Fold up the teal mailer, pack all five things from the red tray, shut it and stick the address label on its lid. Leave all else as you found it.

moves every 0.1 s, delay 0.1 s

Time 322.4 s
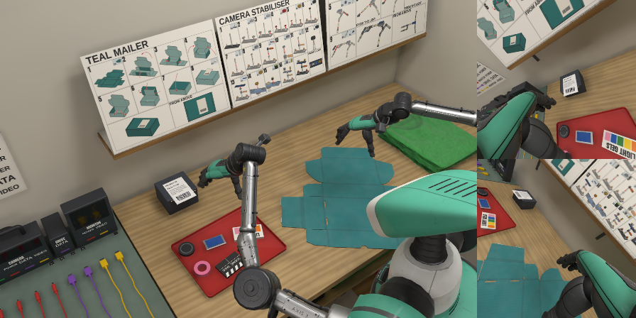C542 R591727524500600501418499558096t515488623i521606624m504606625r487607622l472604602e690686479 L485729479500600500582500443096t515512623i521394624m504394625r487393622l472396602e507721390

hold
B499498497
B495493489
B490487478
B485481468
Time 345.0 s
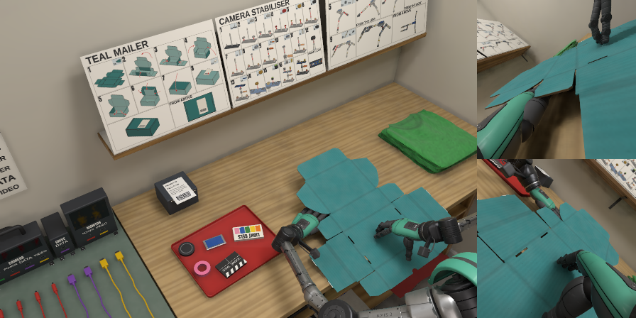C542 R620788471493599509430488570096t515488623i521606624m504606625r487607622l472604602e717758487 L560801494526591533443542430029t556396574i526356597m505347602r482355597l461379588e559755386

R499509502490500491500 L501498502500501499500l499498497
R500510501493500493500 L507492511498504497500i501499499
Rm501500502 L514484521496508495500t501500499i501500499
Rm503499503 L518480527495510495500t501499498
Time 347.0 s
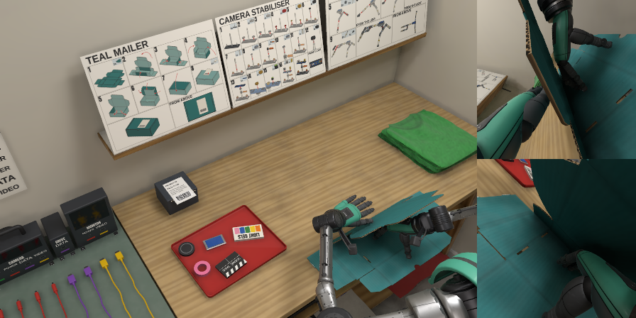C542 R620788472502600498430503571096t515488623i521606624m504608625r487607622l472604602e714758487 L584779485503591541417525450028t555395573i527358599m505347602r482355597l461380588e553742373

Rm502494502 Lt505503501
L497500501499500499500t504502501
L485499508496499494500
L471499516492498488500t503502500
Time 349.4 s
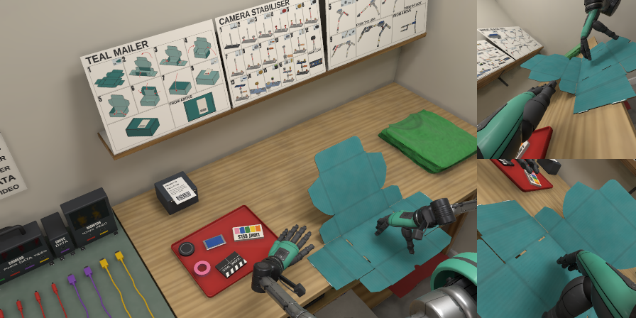C542 R620781471504600496429505571096t515488623i521606624m504606625r487607622l472604602e712755488 L537781451522591536452542423029t555396574i527358599m505347602r482355597l461380589e553717352

hold
hold
hold
L500499499
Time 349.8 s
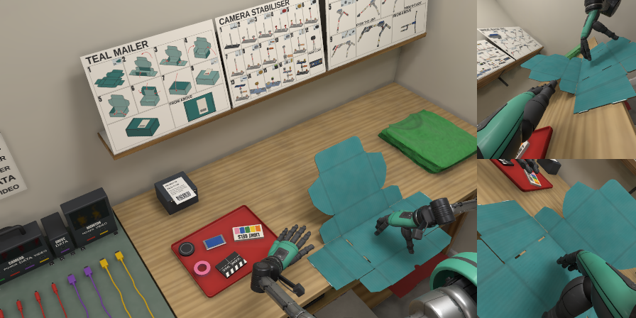C542 R620781471504600496429505571096t515488623i521606624m504606625r487607622l472604602e712755488 L537782451522590536452543423029t556396574i527358599m505347602r482355597l461380589e553718353

hold
hold
hold
R500497500 L501498500
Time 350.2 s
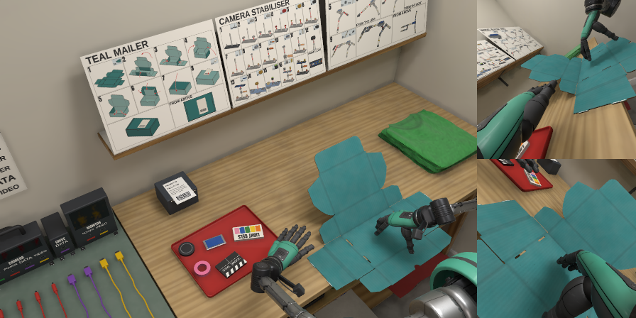C542 R620781471504600496429505571096t515488623i521606624m504606625r487607622l472604602e712755488 L537781451522590536452543423029t556396574i527358599m505347602r482355597l461380589e553717352

R500490500e500500492 L501491500e501495498
R500482500e501498485 L500482499e502490496
R500475499501500501500e501493482 L500474499e503486495
R501473499e499492483 L501472499e502485496
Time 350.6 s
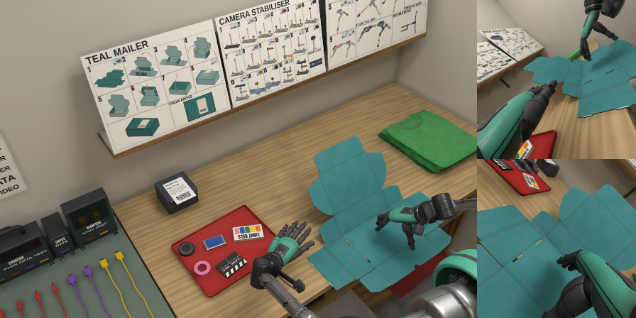C542 R620776472504600496429505571096t515488623i521606624m504606625r487607622l472604602e711755485 L537776451522590536452543423029t556396574i527358599m505347602r482355597l461380589e554714352

R500476499e499490485 L500476500e502486497
R500480500e500488487 L500480501e502489497
R500482501e501487488 L500482501e502491498
R500482500e500487488 L500483499e503492497
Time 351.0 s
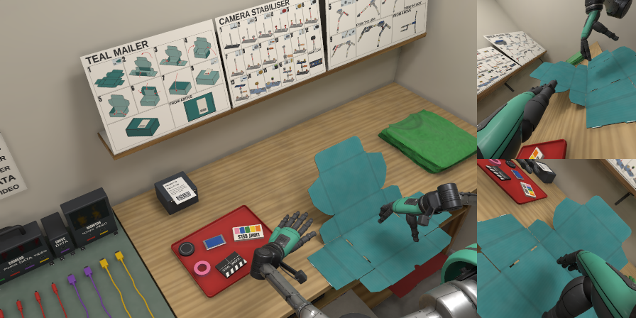C542 R620765471503600497429504571096t515488623i521606624m504606625r487607622l472604602e711750479 L537765451522590536452543423029t556396574i527358599m505347602r482355597l461380588e555709350

R500483500e500488487 L500481500e503493498
R500484500499500500500e500490485 L501485499e504497498
R500489500e501493483 L500490500e505506499
R500497500e500500486 L499497500e505512500
